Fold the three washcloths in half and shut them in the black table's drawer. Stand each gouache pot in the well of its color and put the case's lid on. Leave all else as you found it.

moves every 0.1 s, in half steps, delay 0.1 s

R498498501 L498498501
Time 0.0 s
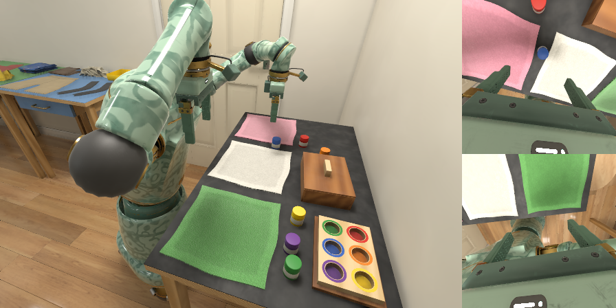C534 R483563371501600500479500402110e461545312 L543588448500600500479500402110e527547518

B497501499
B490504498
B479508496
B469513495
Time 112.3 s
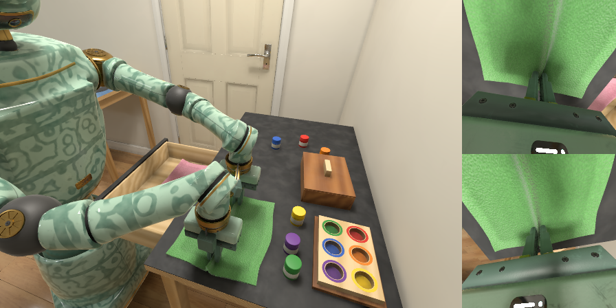C534 R494621326500600500595500468006e423573309 L507622368500600500405500532005e462566424

R499506498501500502500
hold
L498506501500500500490
hold
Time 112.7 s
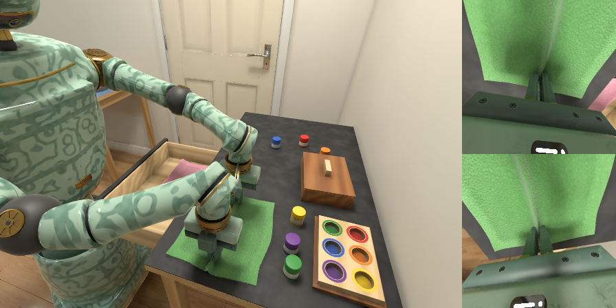C534 R494621326500600500595500468006e423573309 L507622368500600500405500532005e462566425

hold
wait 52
R499500498 L499500503
R499492498 L501494502
R499482498 L500484500501498502500
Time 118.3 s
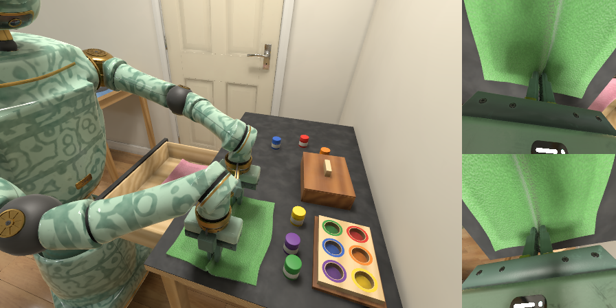C534 R494621326500600500595500469006e423573309 L507622368500600500405500532004e462566425

R500474500499500498490 L498474501
R498472501 L498470501
R498472501 L499472503
R500470500 L500472500
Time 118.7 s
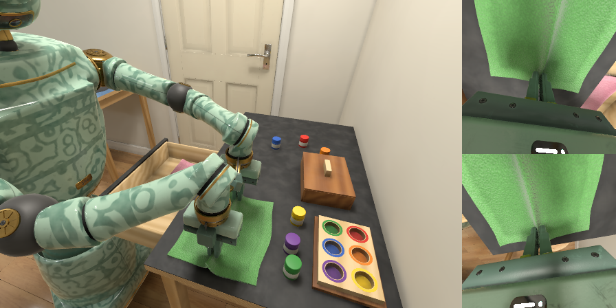C534 R494615326500600500595500468005e424571308 L507616368500600500405500531004e463563425

R500470500 L500472500
R497472499 L500472500
R498472501 L500472500
R500472500 L500470500
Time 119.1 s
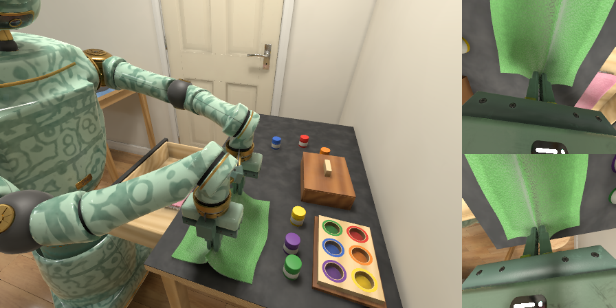C534 R494610325500600500595500468005e424569307 L507611368500600500405500531004e463561425

R500472500 L498470501
R500472500 L498472501
R500470500 L501472502502498499500
R498472501 L500472500
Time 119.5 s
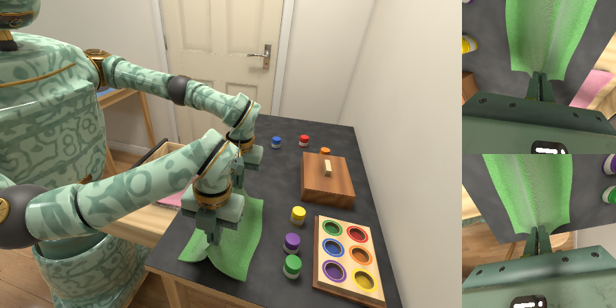C534 R494603326500600500595500468005e425565307 L507604368500600500405500531004e464557425

R498472501 L498472501
R500470500 L498472501
R500472500 L500470500
R498472501500498500500 L500472500
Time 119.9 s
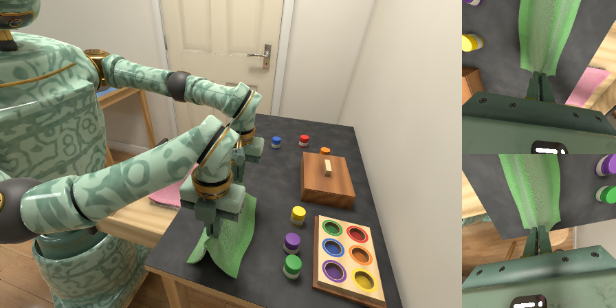C534 R494598326500600500595500468005e426561307 L507598368500600501405500531004e464554425

R497472499 L500472500
R499470498 L498470501
R500470500 L498472501
R498474501 L498474501501500502500
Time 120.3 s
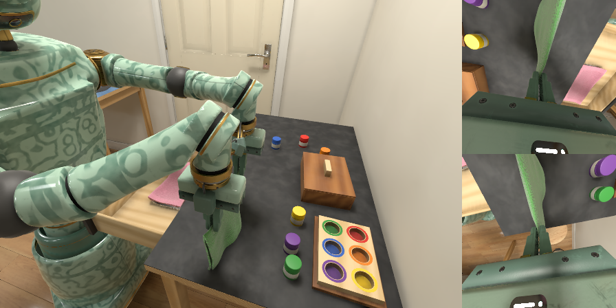C534 R494592325500600500595500469005e426558307 L507593368500600501405500531004e464551424

R498478501 L500476500
R500482500 L499482498500498500500
R500486500 L500486500
hold
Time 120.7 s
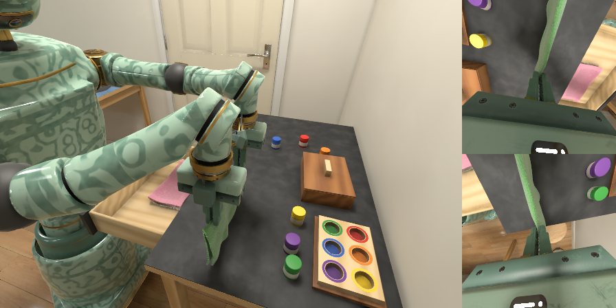C534 R494588325500600500595500469005e427555307 L507589368499600501405499530004e464548423

R498496501
hold
hold
hold
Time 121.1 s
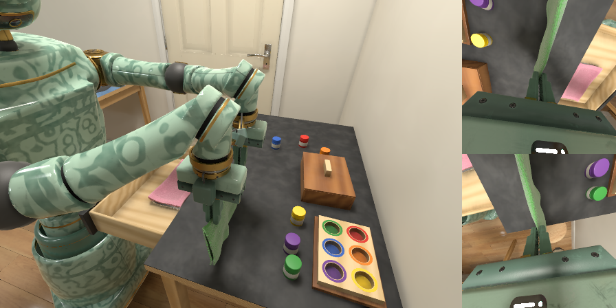C534 R494588326500600500595500469005e427555307 L508589368499600501405499530004e464548423

hold
hold
L497500503
hold
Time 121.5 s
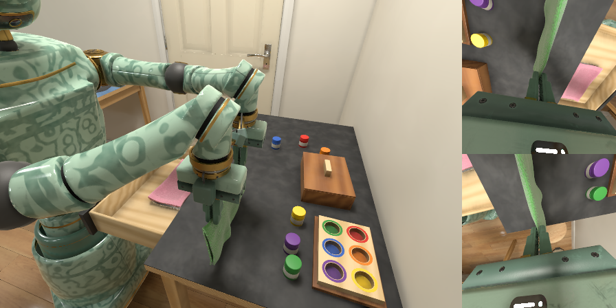C534 R494588325500600500595500469005e427555307 L507589368499600501405499530004e464548424

hold
hold
hold
hold
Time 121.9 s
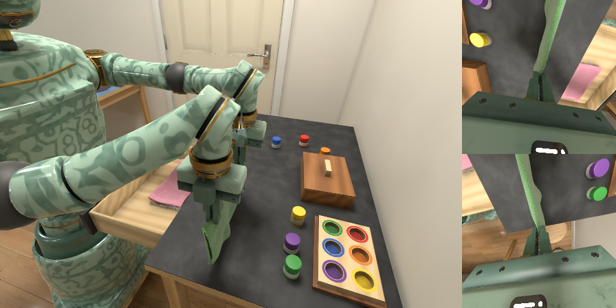C534 R494588326500600500595500469005e427555307 L507589368499600501405499530004e464548424

L500498500
hold
hold
L498498501
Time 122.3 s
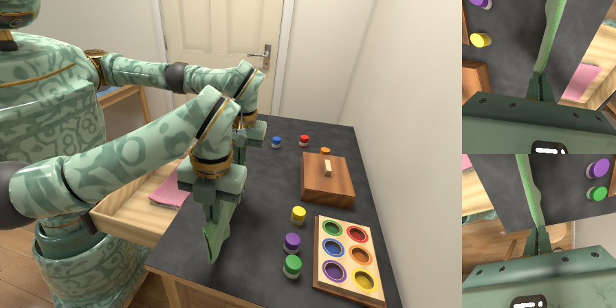C534 R494588326500600500595500469005e427555307 L507589368499600501405499530004e464548424

hold
hold
hold
hold
hold
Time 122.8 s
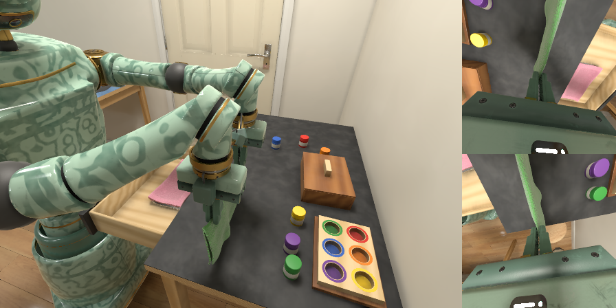C534 R494588326500600500595500469005e427555307 L507589368499600501405499530004e464548424

hold
B498503500
B493509500
B486516499
B480524499
B475531498
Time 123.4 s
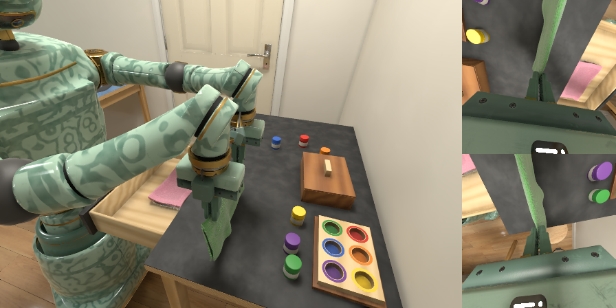C534 R492588331500600500595500469005e424555314 L505589373499600501405499530004e461548431

B471536498
R498500501498500501500 B467540498
R498498501 B465543498
B464545498
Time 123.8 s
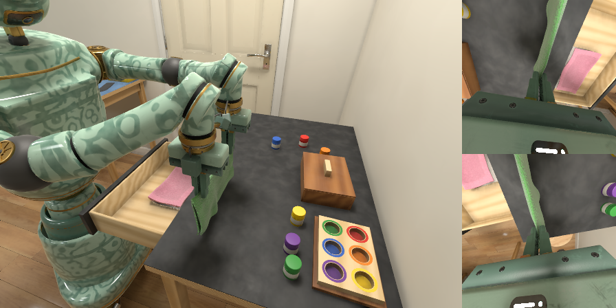C534 R485588346500600500595500469005e418555328 L499589388499600501405499531004e456548444

B463546497
B463545497
B465542498
R497498499 B468539498
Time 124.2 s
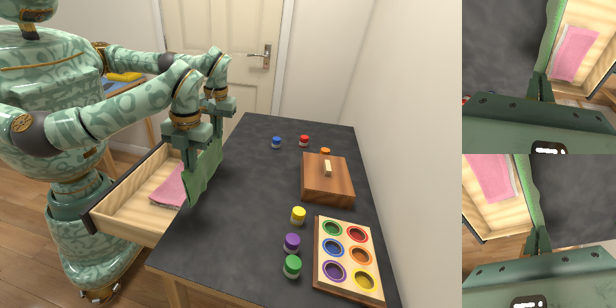C534 R476588368500600500595500468005e408555351 L490589410499600501405499531004e447548466

B472534498
B476529499
B482522499
B487515499
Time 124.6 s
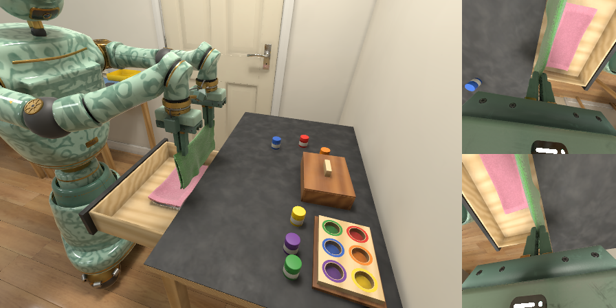C534 R468588387500600500595500467005e400555371 L482589429499600501405499532004e439548486

B494508500
hold
hold
hold
